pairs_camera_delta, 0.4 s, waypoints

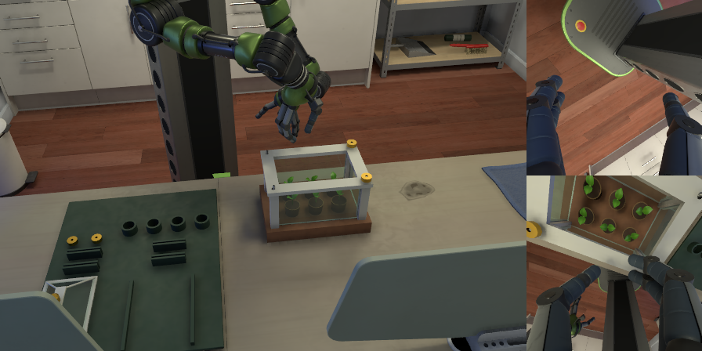R 89 -109 1188, 3 78 63, -83 37 -41, 36, tips 0 -27 146, 12 26 147, -12 26 146. L 49 -179 1706, -29 65 70, -87 -49 10, 126, tips 0 75 145, 12 -74 147, -12 -74 147. Base. Camera 1640, -3 -78 -63

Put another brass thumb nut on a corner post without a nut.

R: position x=-165 y=+61 z=-15 rotation rx=+0.6 ry=+16.9 rz=+13.8 thumb thumb_x=+0 thumb_y=+0 thumb_z=+0 index index_x=+0 index_y=+0 index_z=+0 middle middle_x=+0 middle_y=+1 middle_z=+0 | L: position x=-1 y=+0 z=+0 | base forward=+0 left=+0 turn_left=+0.0
